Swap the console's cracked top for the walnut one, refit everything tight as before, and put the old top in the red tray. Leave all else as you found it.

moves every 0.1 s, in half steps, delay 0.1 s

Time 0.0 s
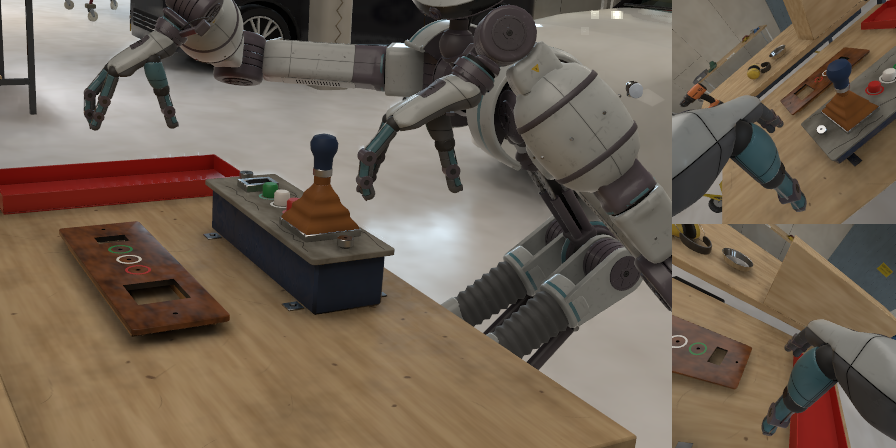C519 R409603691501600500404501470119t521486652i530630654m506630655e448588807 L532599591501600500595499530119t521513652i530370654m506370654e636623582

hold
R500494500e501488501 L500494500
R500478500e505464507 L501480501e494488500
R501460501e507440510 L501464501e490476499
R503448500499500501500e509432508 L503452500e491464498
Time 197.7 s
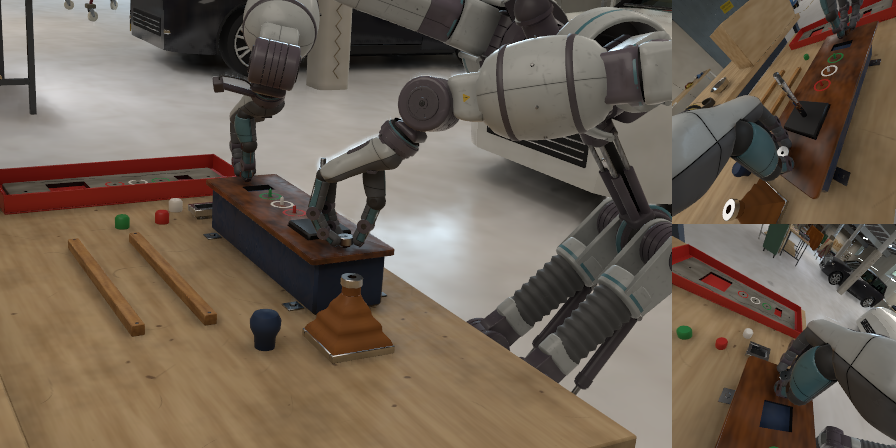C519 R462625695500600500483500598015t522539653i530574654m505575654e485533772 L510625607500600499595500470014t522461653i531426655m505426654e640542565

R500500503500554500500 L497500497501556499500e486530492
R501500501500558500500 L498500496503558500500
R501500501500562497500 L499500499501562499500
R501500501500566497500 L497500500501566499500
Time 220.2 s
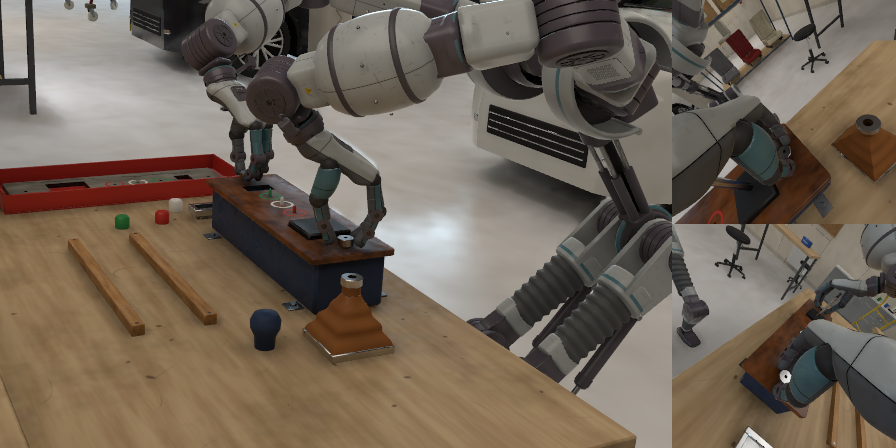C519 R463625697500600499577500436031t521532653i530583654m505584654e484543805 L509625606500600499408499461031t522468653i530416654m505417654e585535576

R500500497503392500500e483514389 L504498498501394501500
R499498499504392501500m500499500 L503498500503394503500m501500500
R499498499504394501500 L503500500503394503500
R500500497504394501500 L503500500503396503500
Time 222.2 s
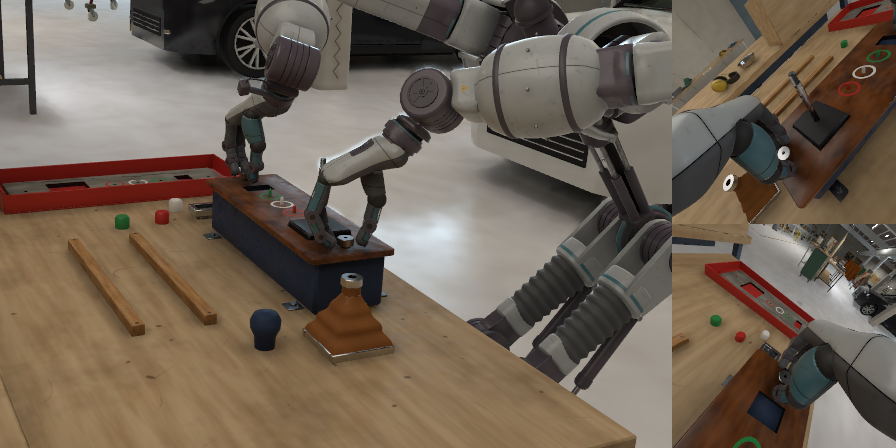C519 R463625695500600500434500575033t521531653i530584654m506584654e485529782 L510625606500600501597500524032t521468654i530416655m506416654e636539565

R501500501500426500500 L499500501499424499500
R501500501500418500500 L499502501499416499500e405444521
R501500501497410500500e512494593 L497502500499408499500
R501500501497402500500 L497500500497402497500
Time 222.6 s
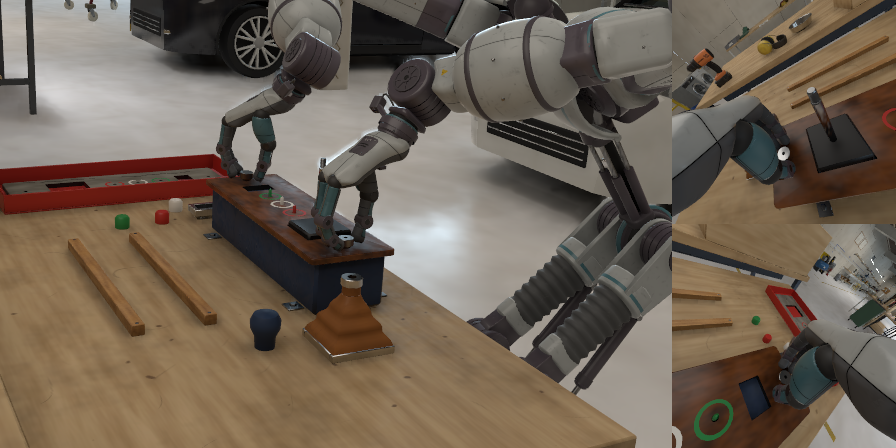C519 R463625695500600501403500524033t521531653i530584654m506584654e487527797 L510625606499600502566499575032t521468654i530416655m506416654e617528569

R501500501499398499500 L499498501497398497500
R502500504499402499500e520516605 L499500501497402497500
R502500504497408497500 L499502501498408496500
R501500501497418497500 L500502500498418496500
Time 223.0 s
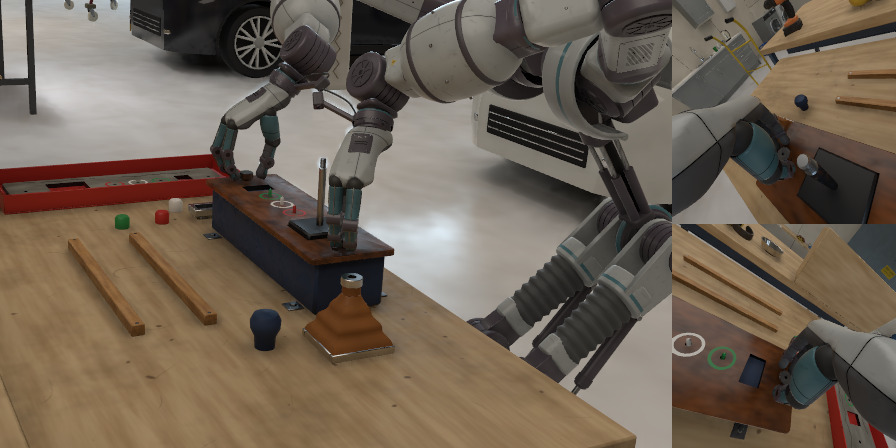C519 R463625695499600502412501452033t521531653i530584654m506584654e491529818 L509625606498600501499499600032t521468654i530416655m506416654e594520578

R499500501497432497500e513508548 L500500500498432496500
R499500501497442497500 L500500500500442497500
R499500501497446497500 L501502499501444499500
R499500501497462497500 L500500500500460497500e475512507
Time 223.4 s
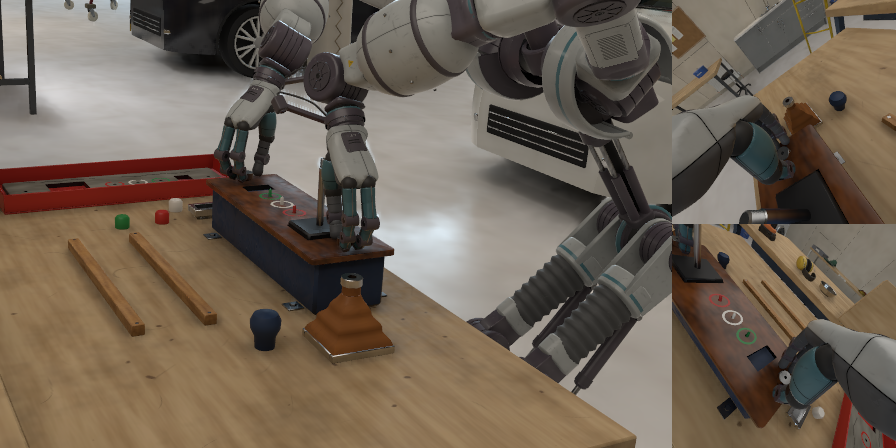C519 R464625695499600501447501415033t521531653i530584654m506584654e493531825 L509625606499600500450499586032t521468654i530416655m506416654e583519582

R497500500497484497500 L499500501500482497500
hold
hold
hold
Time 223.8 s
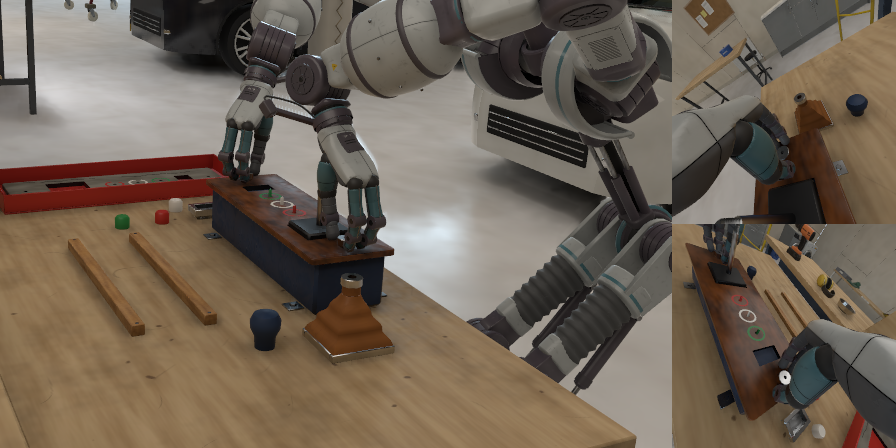C519 R464625695500600500459500409033t521531653i530584654m506584654e493532826 L509625606500600500438500579032t521468654i530416655m506416654e582520583

hold
R500500500500504500500t500503500m500499500e501492496 L500500500500504500500t500497500i500503500m500502500
R500500500500506500500t500505500i500497500m500496500e501492496 L500500500500506500500t500494500i500506500m500505500
Rt500505500e501494499 Li500507500
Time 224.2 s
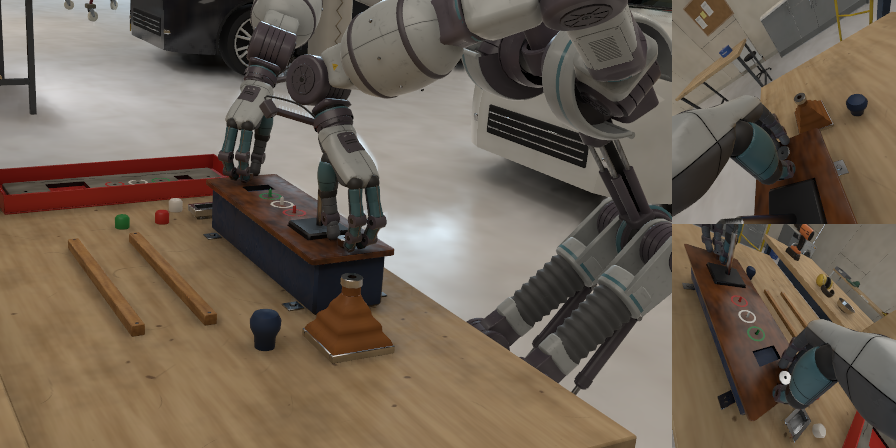C519 R464625695500600500457500410032t521532653i530584654m506584654e493531826 L509625606500600500439500580031t521468654i530417655m506417654e582520583

R500500500500502500500t500505500i500497500m500496500 L501500499500502500500t500495500i500507500m500505500
Rt500504500i500497500m500496500 L500500500500502500500t500495500i500502500m500505500
R499500501500502500500t500499500i500497501m500496501 L499500501500502500500t500500499m500505500
Ri500496500m500496500 L499500501500502500500t500500499i500500499m500502500
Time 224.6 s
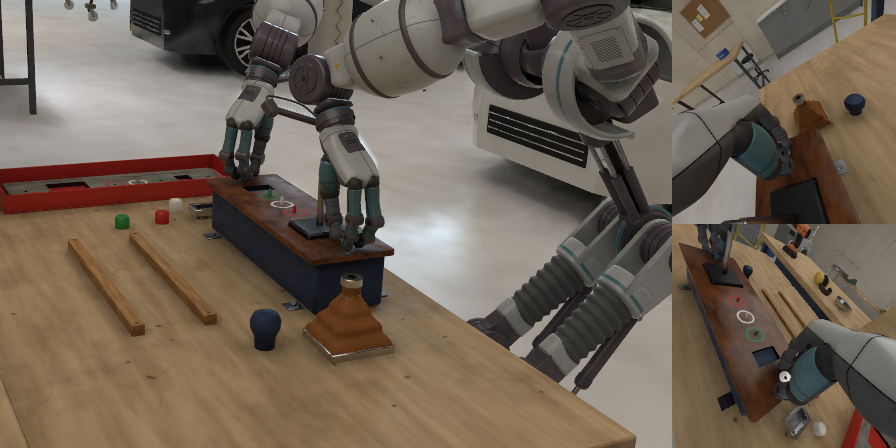C519 R464625695500600500455500411021t522537654i530580654m506578654e493530825 L509625606500600500442500581019t521462654i530422656m506423655e582520582

Ri500495500m500499500 Lt501490497i500510497m500503498
R500502500500502500500i500494500m500501500 Lt502481495i500515495m500505497
R500502500500506500500i500498500 L500500500500506500500t502481495i499515496
R500502500500526500500t501509498i500496498m500496499e493524502 L500500500500528500500m500505498
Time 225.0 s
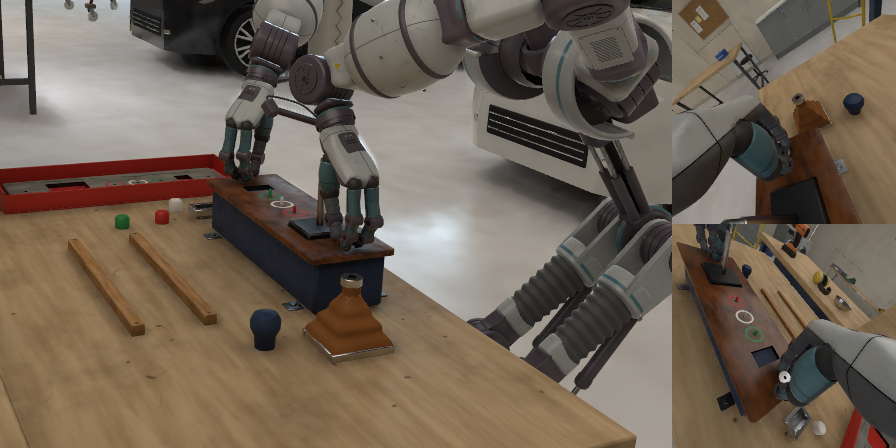C519 R464625695500600500454500411020t521535653i530575655m506578655e493530825 L509625606500600500443500582016t521461653i531425655m506424654e583520582

R500500500500550500500t501515496i500493497m500494498e486552506 L500500500500550500500
R499498499500560500500t501515496i500492497m500494498e481560496 L501500501500560500500t502481495
R497498497501570501500t501515496i499490497m501494498 L501500501500568500500t502479494i500515495m501506498
R497498497501582501500t502517495i499488496m501494497 L500500500500580500500t502476492i500517494m501507497
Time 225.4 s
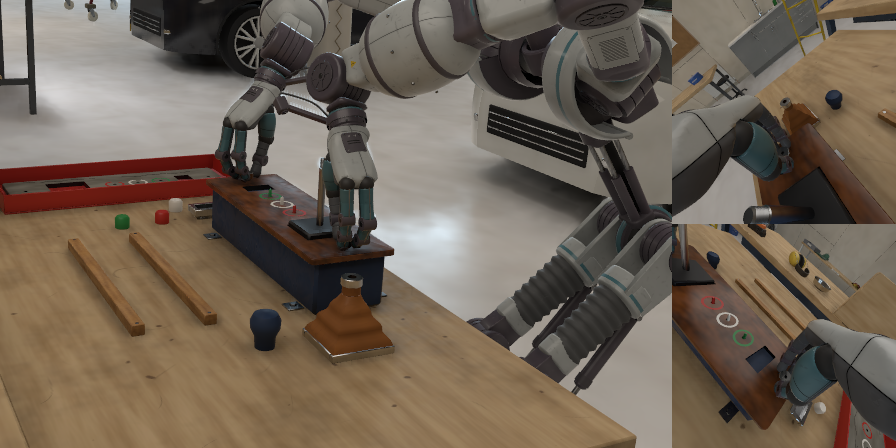C519 R464625695501600500425501434016t522539653i531575654m505575654e490540823 L509625606500600500477500597015t522460653i530425655m505425654e591519579

R497498497500590503500t502521493i499486495m501493497 L501500499500592500500t502476492i499518494
R497498497500598503500t502522493i499485495m500493497e476488402 L501500499501600501500
R497498497501602501500 L501500499500600503500
R497498497503598500500e483488392 L503500497500596503500
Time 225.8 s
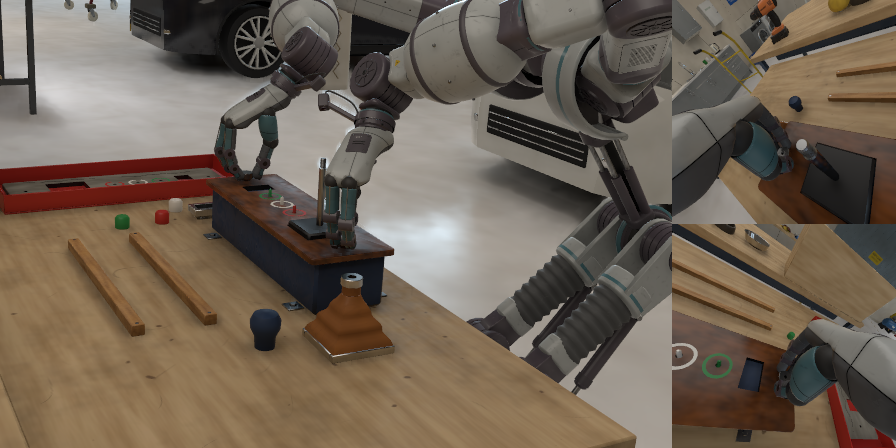C519 R463625695500600499400500498015t522539653i530574654m506575654e485539805 L509625607501600500545500589015t521460653i530426655m506425654e612525571

R499498499503592500500 L501500499501592501500
R497498500503586500500e492496408 L501500499501586501500
R497498500503580500500e504466414 L500500497501582501500
R499498501501574499500e508462420 L500500497501576501500e566542490
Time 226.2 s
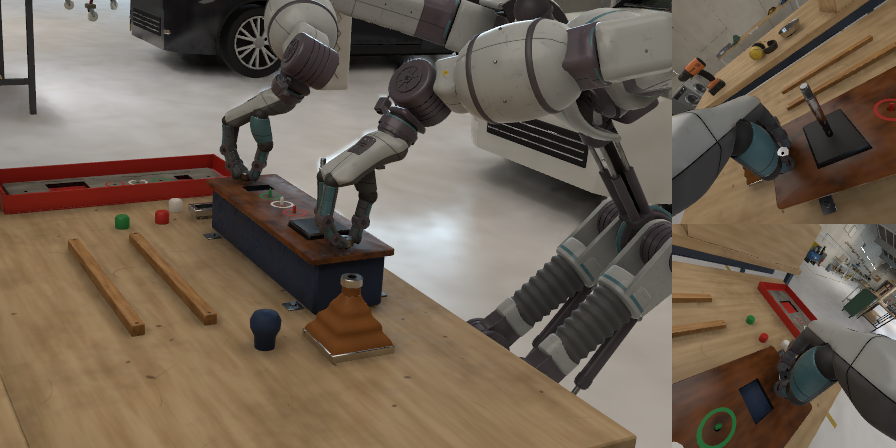C519 R462625695500600499421501561015t521539653i530574654m505575654e483536786 L510625607501600499591499542015t521461653i530426655m506425654e633537566

R500498500501566499500 L501500496501566501500
R499498501501560499500 L500500497501558501500
R499498501501556499500 L498500496503556500500
R500498500501556499500 L498500496503556500500
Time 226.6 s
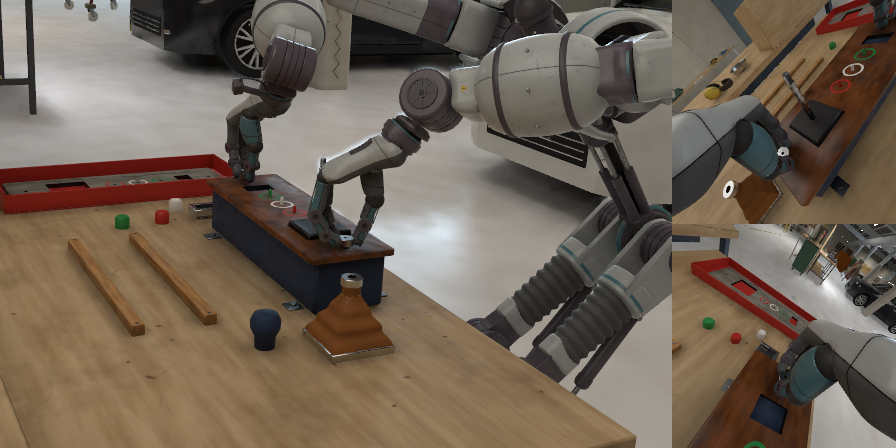C519 R462625695499600499460501592015t522539653i530574654m505575654e483537776 L510625607500600499600500493015t522460653i530425655m506425654e640541565

R500498500501554499500e499512475 L498500496500554500500e491514498
R501498501501554499500 L497500497500554500500e490528493
R501498501500554500500 L498500496503556500500e481528494
R500498500499558499500 L498500496503560500500
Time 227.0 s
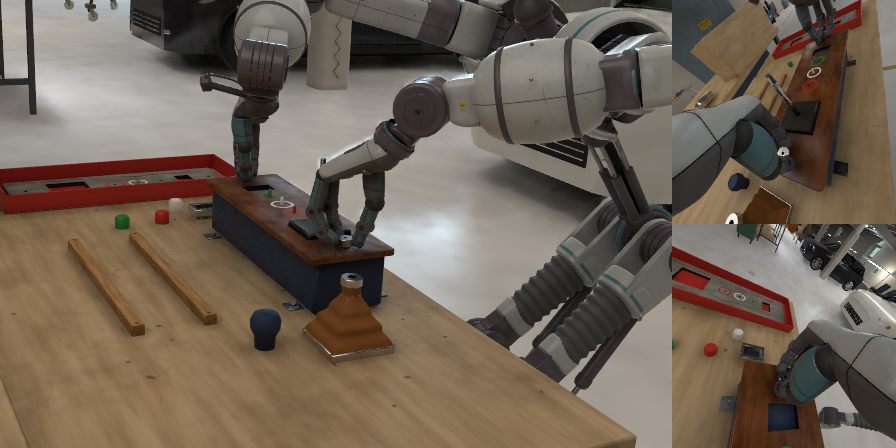C519 R462625696500600500501500600015t522539653i530574654m505575654e483541772 L510625607500600499588499453015t522461653i530425655m506425654e638546564

R501498501499564499500 L497500497500564500500
R501498501499566499500 L496500499500566500500
R501498501499574499500e495518506 L496500499501574499500
R501500501499584499500 L497500497501584499500
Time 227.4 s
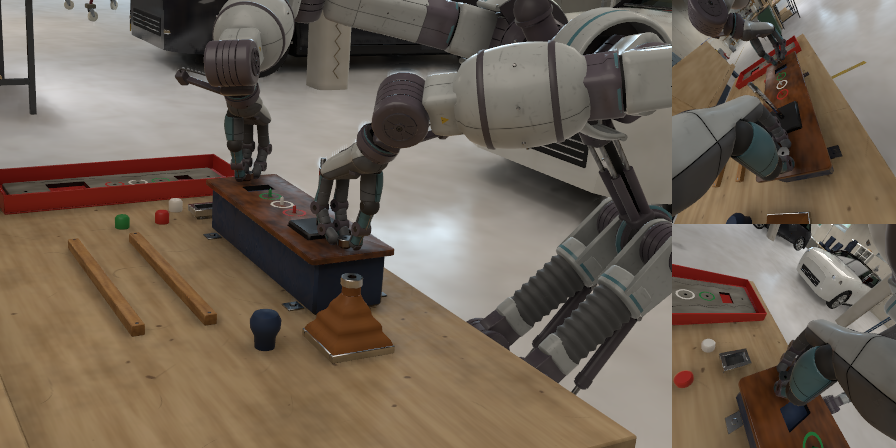C519 R462625696499600500548500588015t522539653i530574654m505575654e482545773 L511625606499600499556500417015t522461653i530425655m506425654e627544564

R501500501499592499500 L496500499500592497500
R503498503499598499500t501520494i499487495m501494498e495514550 L496500499500600497500t499475491i499518493
R504500501499602499500t502521493 L494500500500604497500
R504500498497604500500t504523493i499487495m501493497e500504582 L496500502499606499500
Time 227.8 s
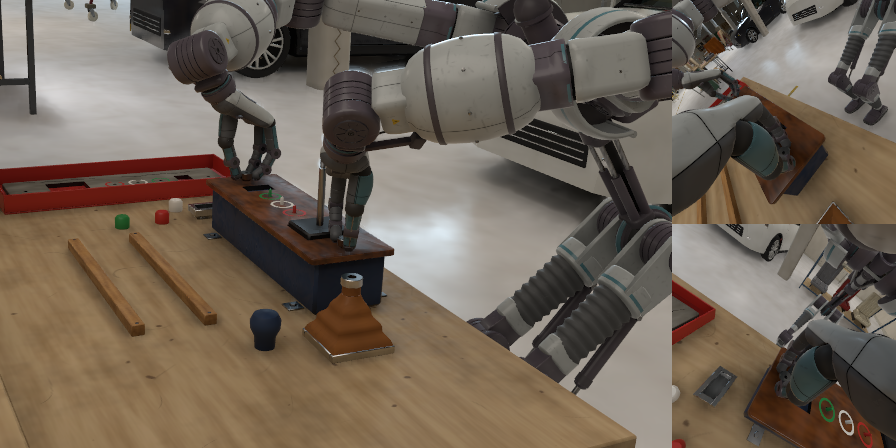C519 R462625697499600501594500535015t519539653i531573654m506576654e481549783 L510625606499600500488500401014t525460653i529424655m506426654e606541567

R504500498497606500500t505521493i499488495 L496500502497606497500t496476492i500519493
R504498498496606499500e511492603 L496500502497606497500e402474538
R501498499496604499500t505523492i499487495 L496500502497606497500
R503498497497604500500 L496500502497606497500t494476491
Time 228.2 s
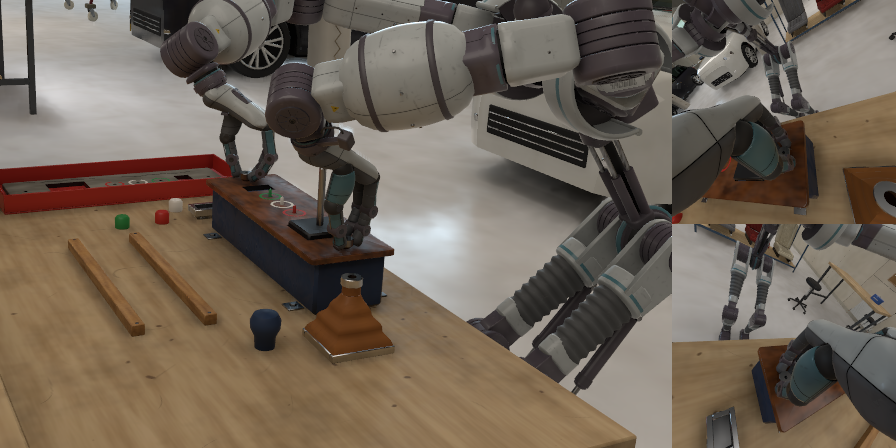C519 R463625697500600501591501458015t518539653i531573654m506576654e483546803 L510625606499600501421499438014t526460653i530424655m506426654e587536574

R501498496497604500500m500492497e529464595 L497500500497606497500
R500498494496600502500 L496500502499602499500
R497498494494586503500t507524493i498491497m500489496 L496500507499586499500t490478492i499516494
R494496495496548502500 L497498506497550497500t487479492m501507497
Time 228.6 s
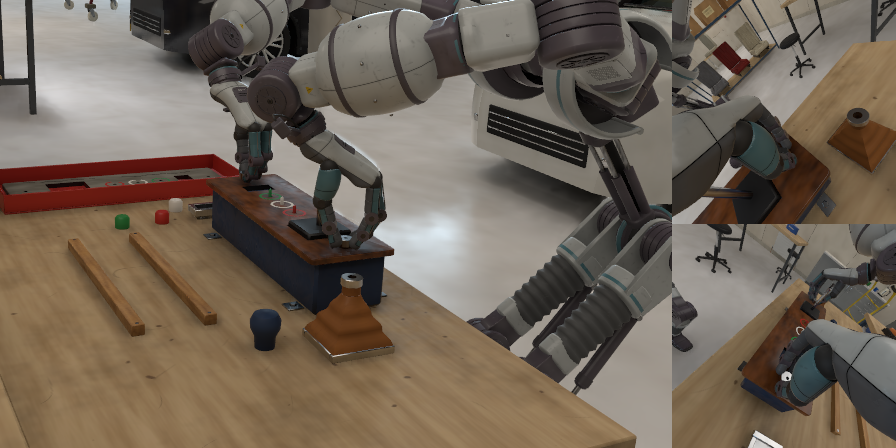C519 R465625696501600502538501407014t519539652i531568652m506578655e489536819 L510625605499600501400499509011t531457653i530427654m506425654e580533578

R493498496497516500500 Lt484480492
Rt508526492i499493497 L498500509
L498498511500502500500t485481492i499512495m501509496
L499498513
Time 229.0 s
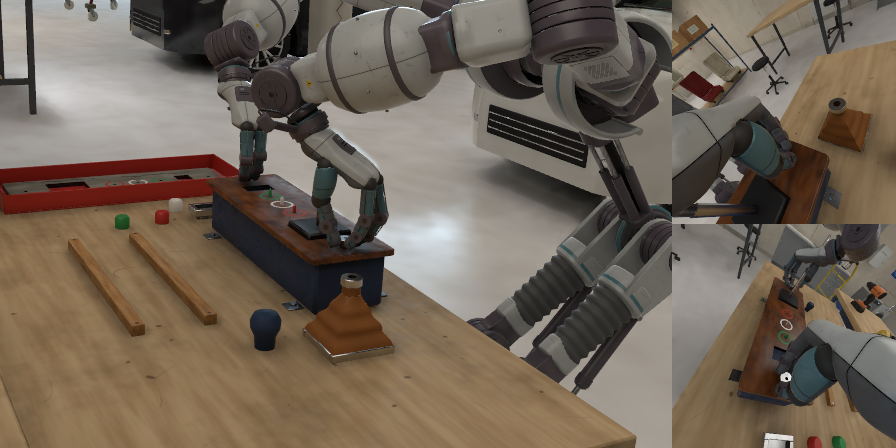C519 R464625696501600500525500403014t519537653i531569653m505575654e490535821 L510625604500600500403500522008t529456652i530431653m506423654e580532579

R496500499t506518495i499495498m501494498 L500498511t497487495i499507497m500506498
R499500499t501504499i500499499m500498499 L500498506t499497499i500502499m500502499
Rt500499500i500501500m500501500 L500498500t500501500i500499500m500499500
R500500500
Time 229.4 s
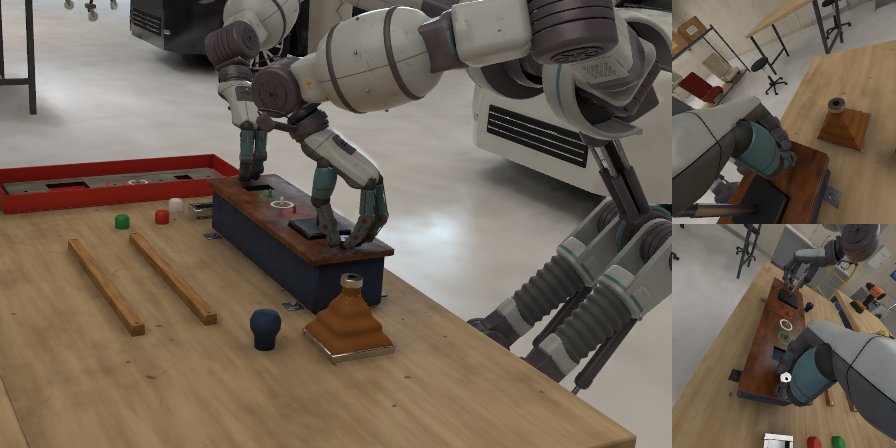C519 R464625696501600499524499403017t518535653i531570653m505576655e490535821 L510625604500600500403500523010t530456652i531430653m505422654e580532579

Rt501500500i500501500m500501500 Lt499501500
Rt501500500i500501500m500501500 Lt499501500i500499500m500499500
Rt501497499i500504500m500504499 Lt499504500i500496500m500497500
Rt502494500i500511501m500507500 Lt495510501i500488501m500492500
R499494501501494501500t502492500i499516501m500509500 L500494500500494500500t493513501i499484501m500492500
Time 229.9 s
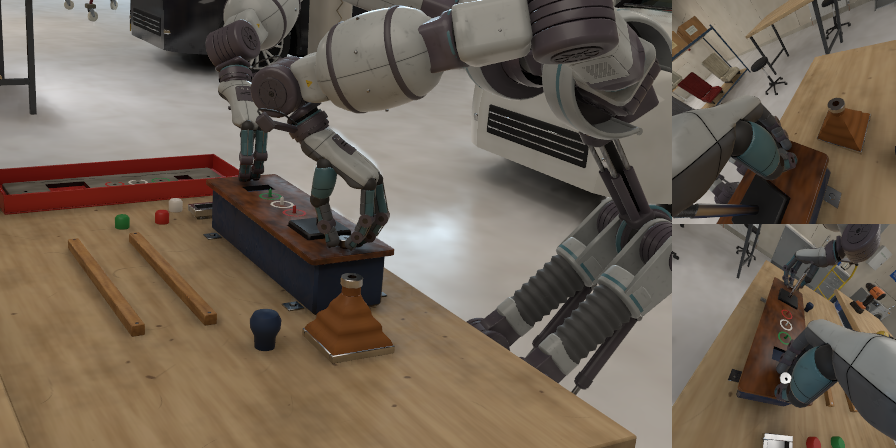C519 R464625696501600500525500403023t519533653i531574653m505580654e490534821 L509625604500600500403500523017t529460652i531426654m506419654e580532579

R499478501501480501500t502494500i499513501m500508500 L501474499500480500500t494508501i499489501m500496500
R494466500500460500500t501497500 L504456493500458500500i500497500m500501500
R486468501500432500500t501500500e479532458 L505450480501430501500i500501500
R476476502501410499500 L507458469501408501500
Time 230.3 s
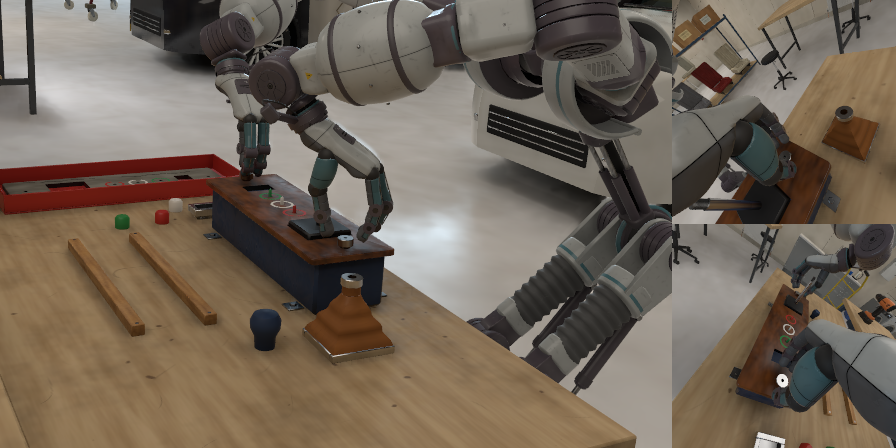C519 R463619696500600500545500411042t521526653i530589654m505589654e488539817 L510618603500600500400500500035t522470654i530414654m506414654e584531577

R467486500503402500500 L510466457503400500500
R465492500503400500500 L512472449503400500500
R466494501504400498500 L512478446501400501500t499500500
R465496503506400500500e487510376 L515482446501398501500
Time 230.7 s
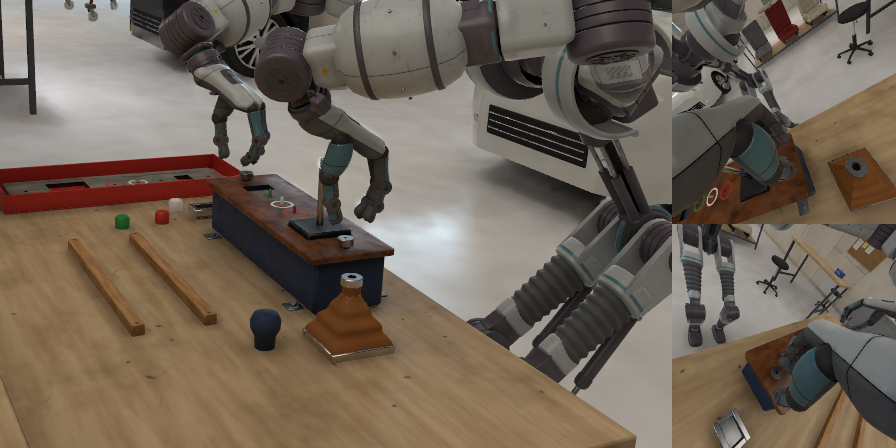C519 R456616697500600498593500464042t521527653i530589654m505589654e482546795 L512611594500600499426499433034t522470654i530415655m506415654e598533572

R465498503504400501500e494504386 L518486446503398500500
R465500503504400501500e502496398 L518488443501398501500
R463502504504400501500 L515490443501398501500
R463502504504400504500 L515492443502400504500
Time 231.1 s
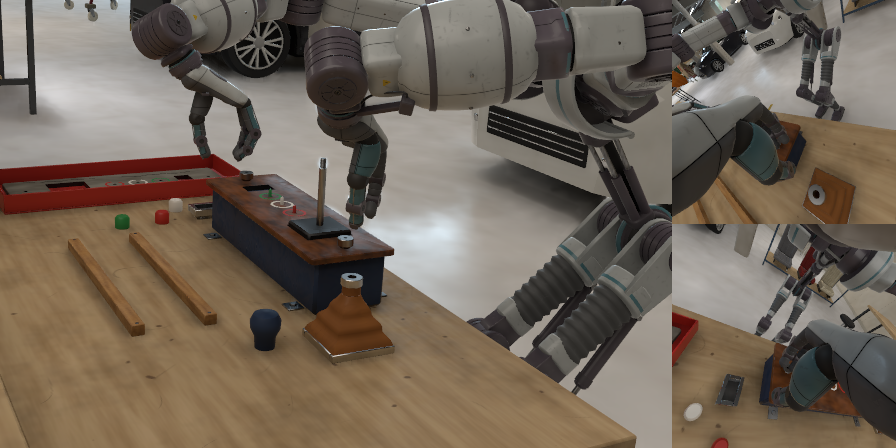C519 R448616698501600498593500538042t521527653i530589654m505589654e481547775 L515608582501600499494499400034t521470654i530415655m506415654e619538566

R465502503504400504500e513462444 L515494443500400503500
R466502504503400503500e518438460 L516496444500400503500
R466502504503404503500e513450480 L516496447500402503500
R468506506503408503500e506474508 L515498448502406504500
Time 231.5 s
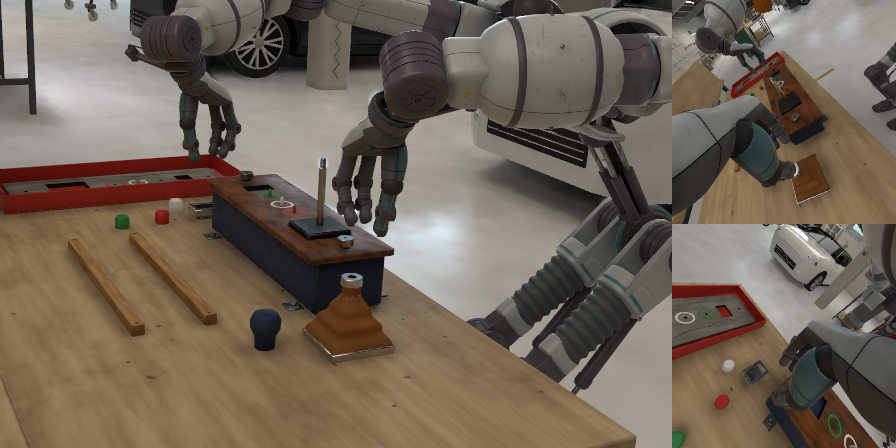C519 R441617699501600499542500591042t521527653i530589654m505589654e484538767 L518607570501600500563499423034t521470654i530415655m506415654e643550564

R468510506502410504500 L512500451500410503500
R465512506500412503500 L511500453499412501500
R468510506500412503500 L511498453497412503500
R472514504500412503500 L512500451497412503500
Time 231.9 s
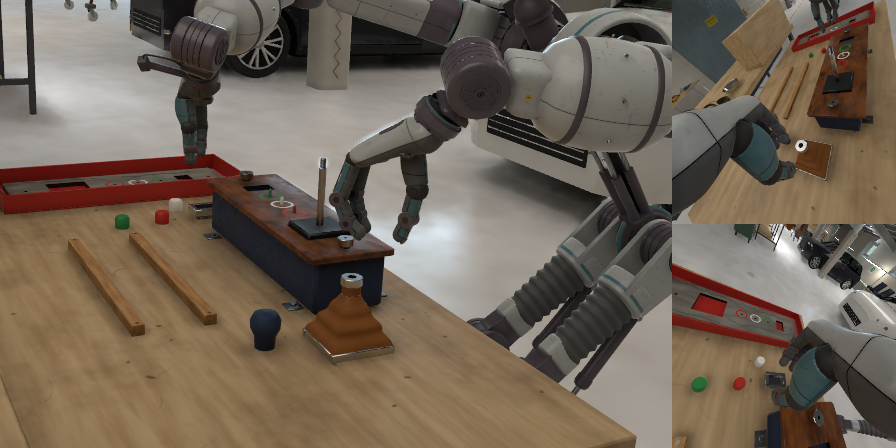C519 R434619700501600500477500597042t521527653i530589654m505589654e484534774 L521606559501600501598499480034t521470654i530415655m506415654e657566565

R473516505500410503500 L512500451499414501500
R473520505500406503500e505484580 L511500456499420501500
R473526505499402501500e505492589 L507498466496438502500
R478530504497400500500e505506597 L502498483496468502500
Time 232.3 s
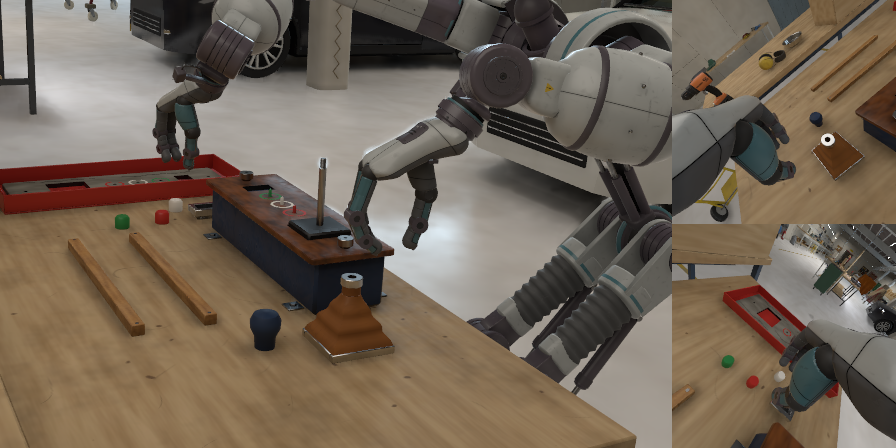C519 R428623701501600501420500560042t521527653i530589654m505589654e485532790 L524607549500600502592499540034t521470654i530415655m506415654e660571566

R482532505497400500500e507516602
R486534503497400500500e508526597
R490534502496404502500e509532590
R496534502496412502500e509534576
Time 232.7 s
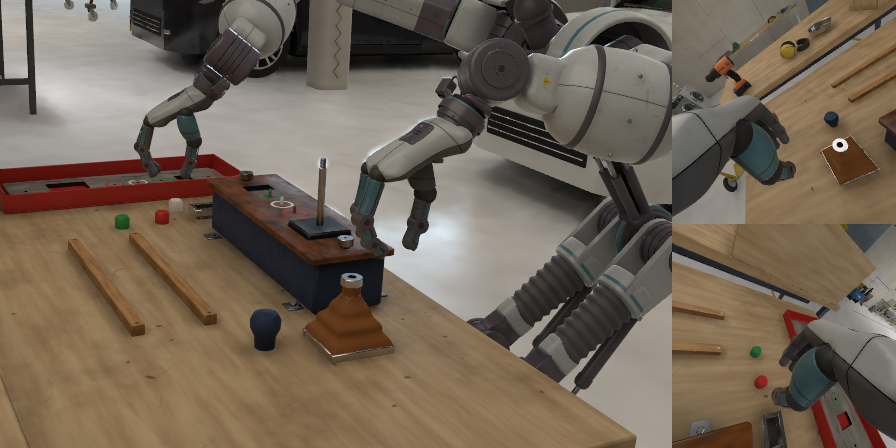C519 R424629701501600502400501499042t521527653i530589654m505589654e486535804 L524606548499600500588501547034t521470654i530415655m506415654e660571566

R499524501497434500500e506524549
R499512501497466500500
hold
hold
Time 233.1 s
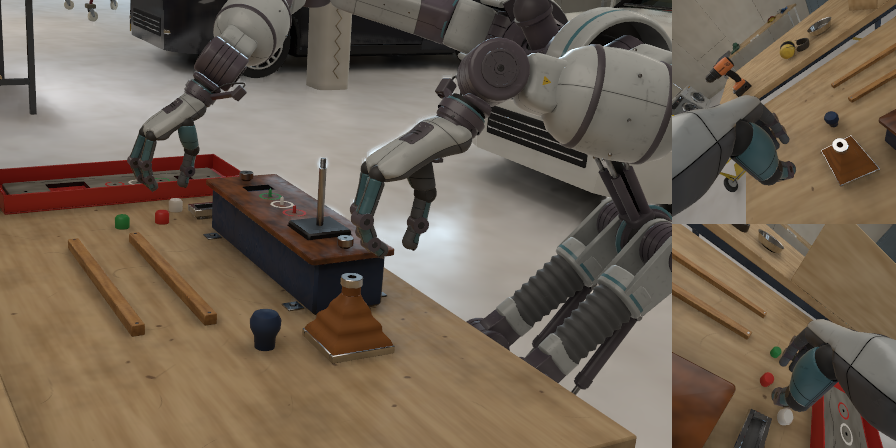C519 R423634702500600501412500453042t521527653i530589654m505589654e487540815 L524606548499600500588501547034t521470654i530415655m506415654e660571566

hold
hold
hold
hold
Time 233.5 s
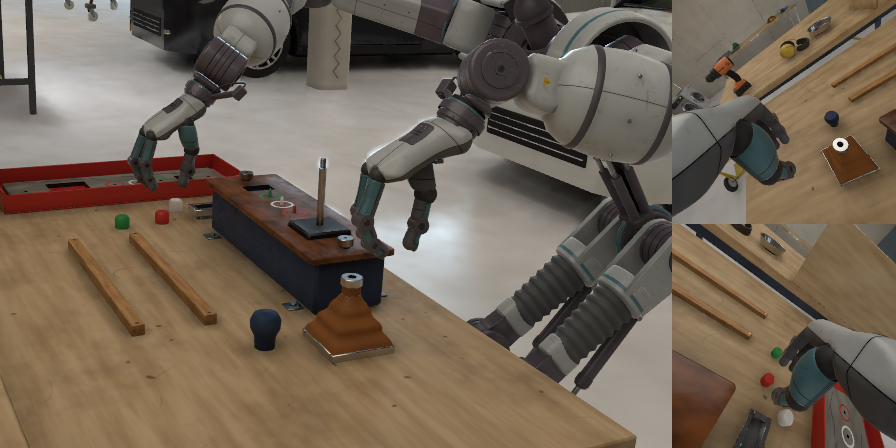C519 R424634702500600500412500453042t521527653i530589654m505589654e487540815 L524606548499600500588501547034t521470654i530415655m506415654e660571566

L501500501
hold
hold
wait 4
R495516487
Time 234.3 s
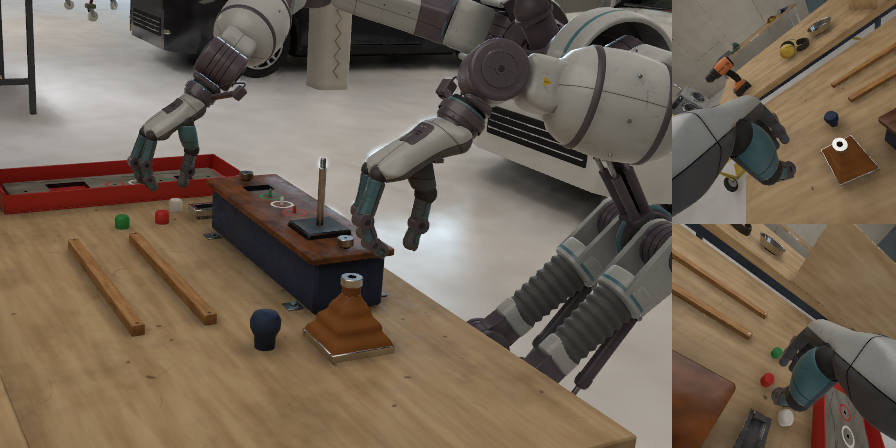C519 R424634701500600500412500453042t521527653i530589654m505589654e487540815 L524606548499600500588501547034t521470654i530415655m506415654e661571566

R491536478
R491554481
R494558489
R497548497
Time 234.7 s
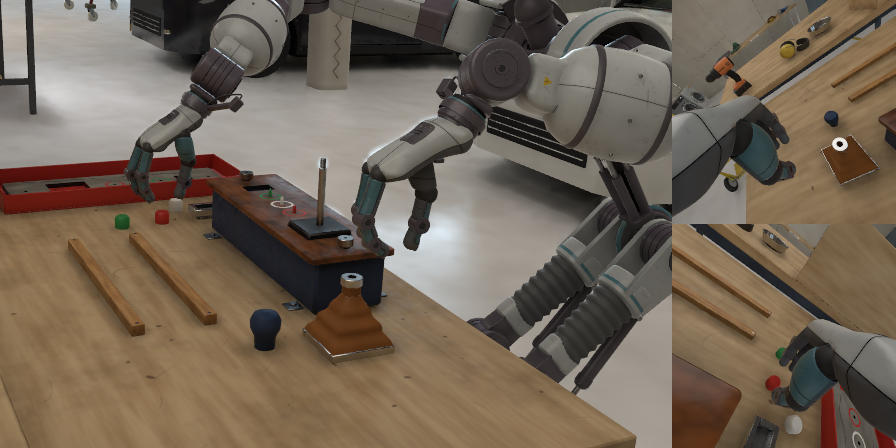C519 R422643698500600500412500453042t521527653i530589654m505589654e484546810 L524607548499600500588501547034t521470654i530415655m506415654e661571566

R500532500
R501516501 L500498500
hold
hold
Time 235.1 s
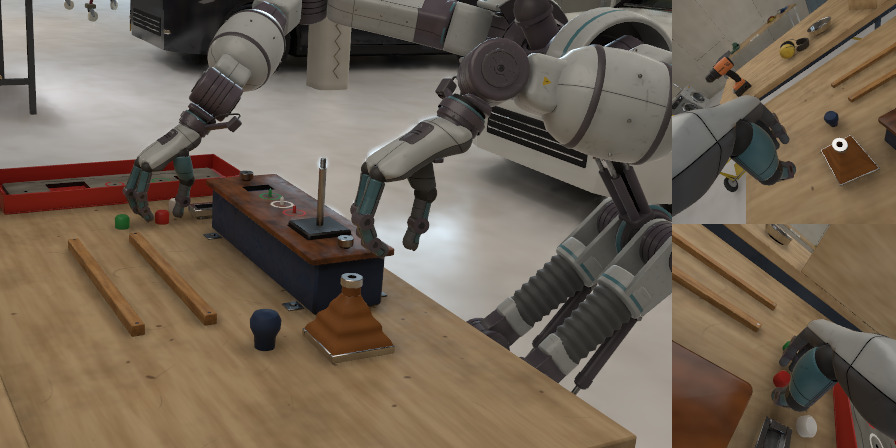C519 R422649698500600500412500453042t521527653i530589654m505589654e484548810 L524606548499600500588501547034t521470654i530415655m506415654e660571566

hold
Rt500504500i500498500m500497500
Rt500506500i500496500m500495500
hold
Rt500504500i500496500m500495500
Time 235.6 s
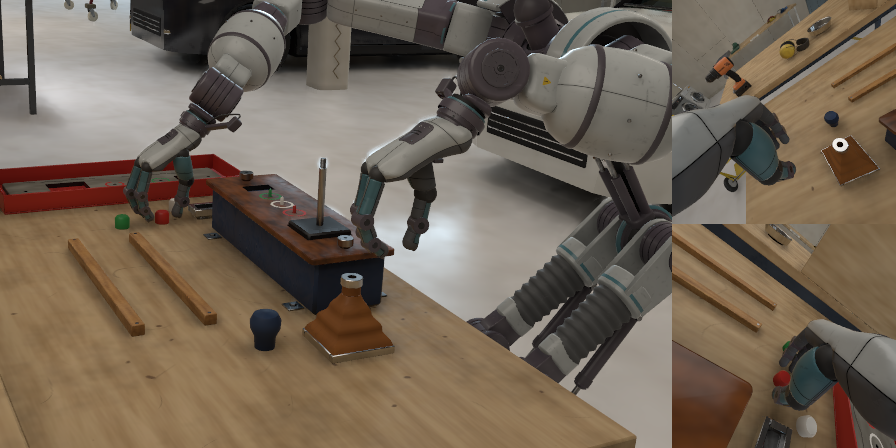C519 R422649698500600500412500453034t521531653i530586654m505585654e484548810 L524606548499600500588501547034t521470654i530415655m506415654e660571566

Rt500504500i500496500m500495500
Rt500504500i500496500m500495500
Rt500504500i500496500m500495500
Rt500504500i500496500m500495500
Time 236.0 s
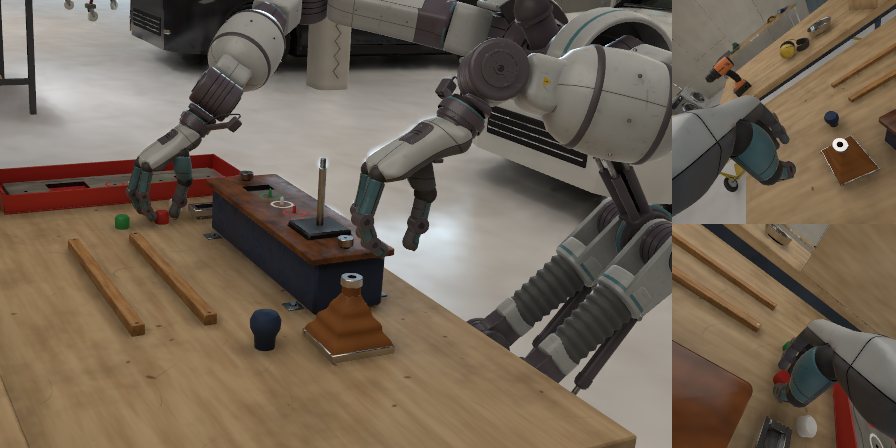C519 R422649698500600500412500453024t522536653i530581654m505579654e484548810 L524606548499600500588501547034t521470654i530415655m506415654e660571566

Rt500504500i500496500m500495500
Rt500501500i500501500m501500500
Rt501511496i500494498m501497498
Rt502522493i500487496m501494497
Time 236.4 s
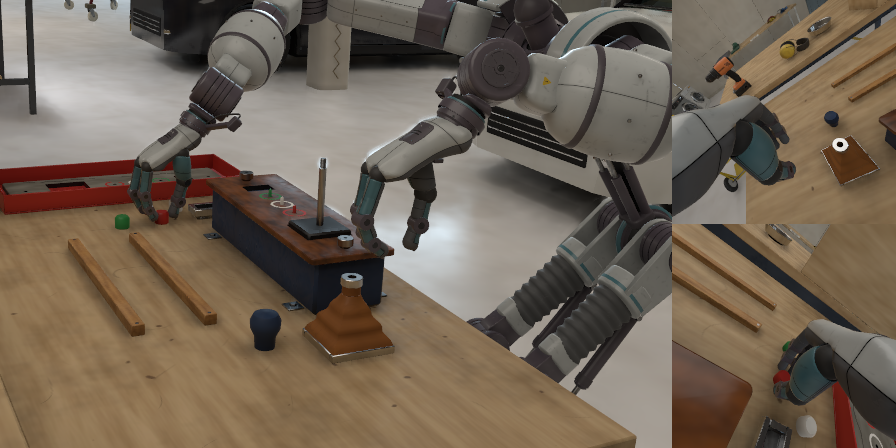C519 R422648698500600500412500453021t522537654i530580655m506577655e484548810 L524606548499600500588501547034t521470654i530415655m506415654e660571566

Rt503528490i499482494m500490496
hold
R500488500i499482494m500490496e501486496
R501466499
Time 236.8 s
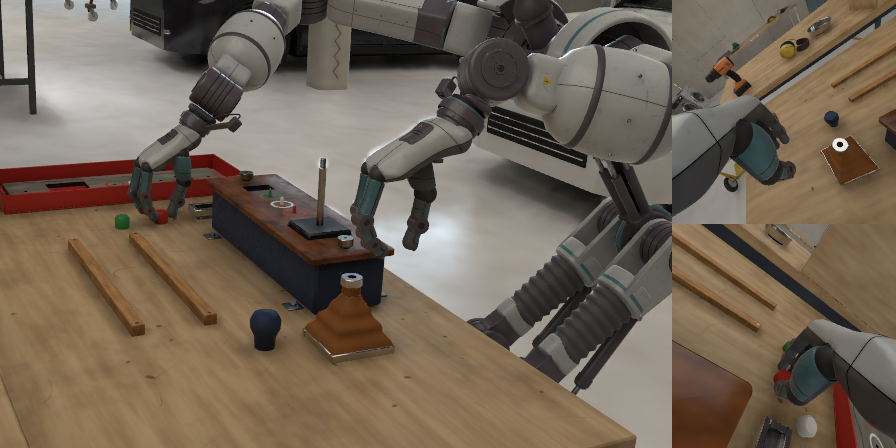C519 R422649698500600500412500453017t522540653i529579654m505576654e484548810 L524606548499600500588501547034t521470654i530415655m506415654e660571566

R510434493
R523410483t502521493i500486496m501493497
R540398469t502520494i500487496
R562408454e512438481
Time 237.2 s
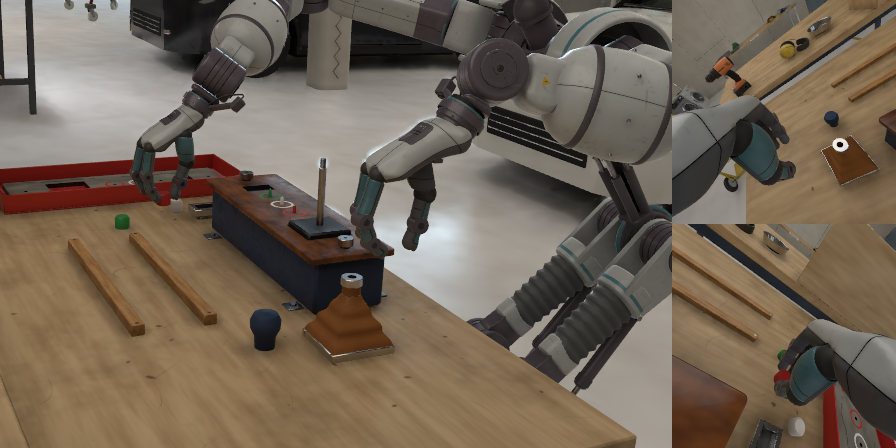C519 R424636696500600500412500453017t522539653i530578654m505576654e486541811 L524606548499600500588501547034t521470654i530415655m506415654e660571566

R577424440t502523493i499485495m501492497
R586440433t503526491i499483494m501491496
R593456428t503527490m500490496
R595466427m500490496e503464443
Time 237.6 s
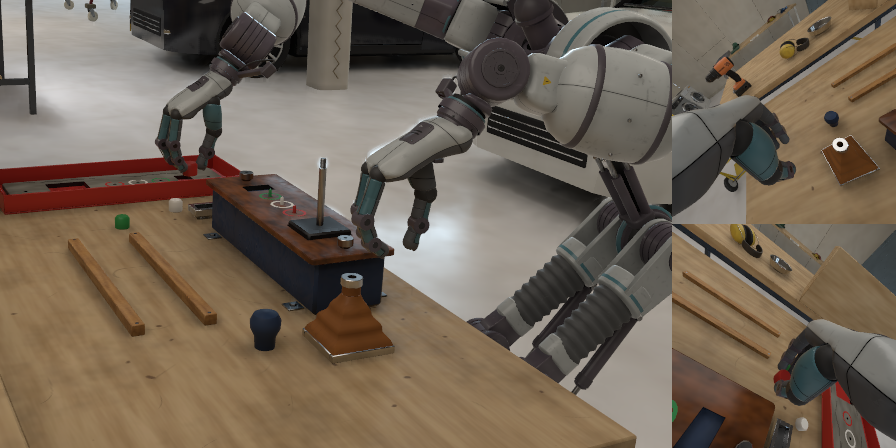C519 R443617682500600500412500453017t522540653i530578654m506576654e488528802 L524606548499600500588501547034t521470654i530415655m506415654e660571566

R597476424e503466435
R599482422e503472429
R599488422e504476422
R599494422e505480418
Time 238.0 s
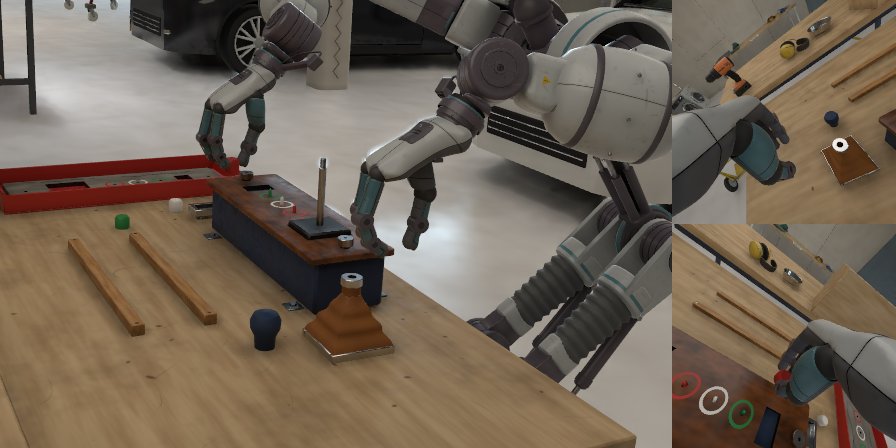C519 R461612668500600500412500453017t522540653i530578654m505576654e488523791 L524606548499600500588501547034t521470654i530415655m506415654e660571566

R597500424e508484415
R593510428e509490413
R574522443
R541536467
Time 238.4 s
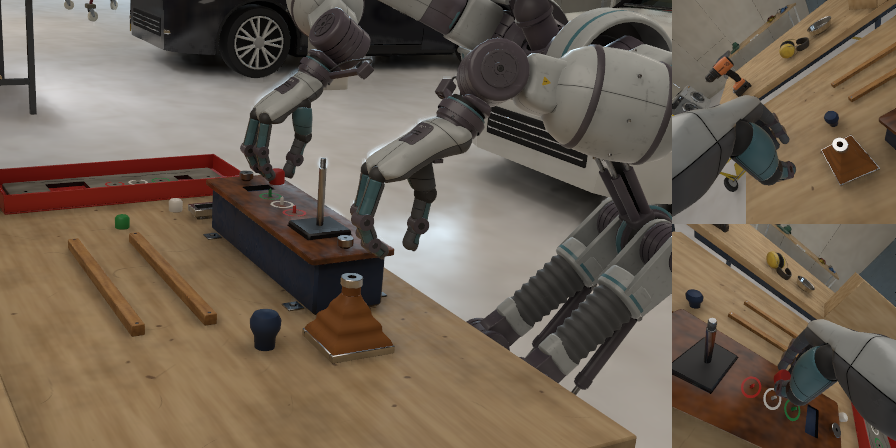C519 R485613650500600500412500453017t522540653i530578654m505576654e490519769 L524606548500600500588500547034t521470654i530415655m506415654e660571566

R515536489
R503518500t503523492i500484494m501491496
Rt502518494i500488496m501493497
hold
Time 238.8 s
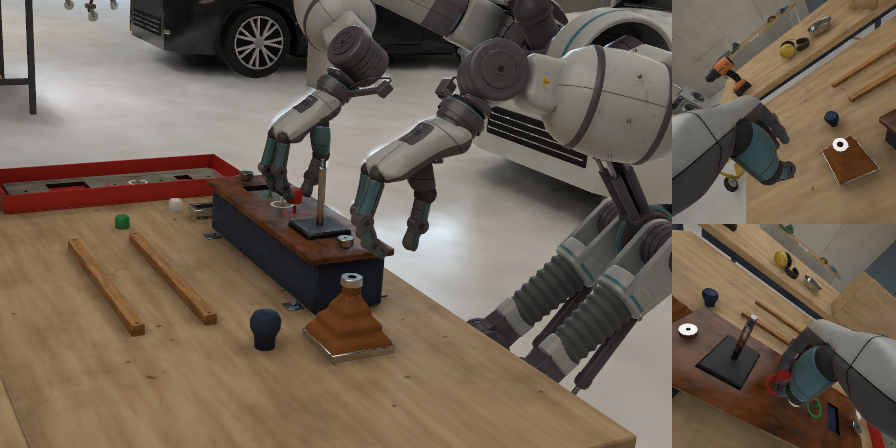C519 R488619647500600500412500453017t522540653i530578654m505576654e489522766 L523606548499600500588501547034t521470654i530415655m506415654e660571566

hold
hold
R500506500
R500512503
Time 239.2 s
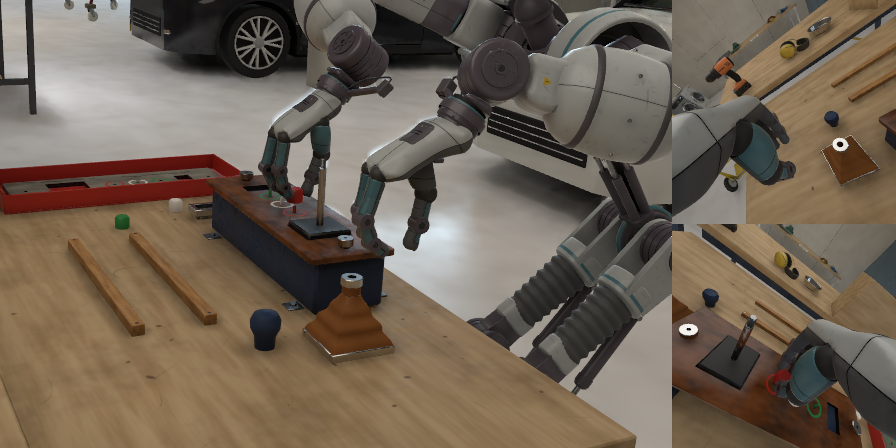C519 R488618647500600500412500453017t521539653i530578654m506576654e489522766 L524606548499600500588501547034t521470654i530415655m506415654e660571566

R500514503
R501514501
hold
hold
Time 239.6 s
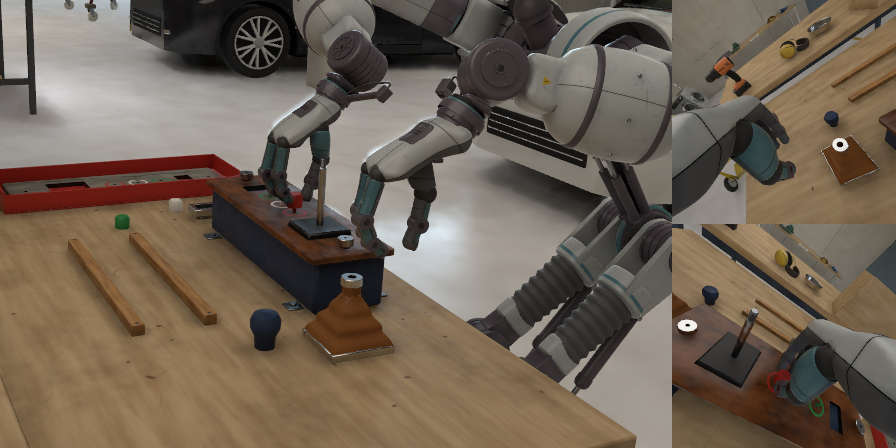C519 R489621647500600500412500453017t521539653i530578654m506576654e489524765 L524606548499600500588501547034t521470654i530415655m506415654e660571566

R500500500
hold
R500502500t503522493i499486496m501492497
R500508500t503526491i499483494m501490496
R500514500t503527491
